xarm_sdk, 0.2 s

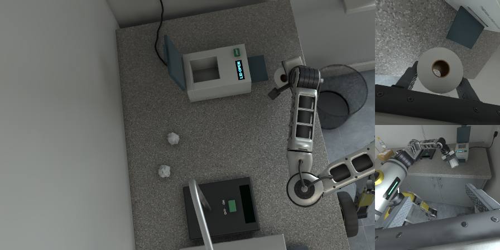R 376 -85 1307, -29 83 -48, 94 34 2, 110. L 343 451 983, 46 3 -89, 87 18 46, 66. Camera -197 686 2277, 32 7 -95, -13 -98 -12
right.set_servo_cartesian([376.2, -84.9, 1306.7, 177.2, -61.4, 112.6])
right.set_gripper_position(850)
left.set_servo_cartesian([343.3, 450.7, 983.5, 152.6, 3.2, 99.9])
left.set_gripper_position(513)

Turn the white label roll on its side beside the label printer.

right.set_servo_cartesian([376.3, -84.9, 1306.4, 177.2, -61.4, 112.6])
left.set_servo_cartesian([329.0, 457.0, 983.1, 152.1, 11.0, 105.1])
left.set_gripper_position(435)
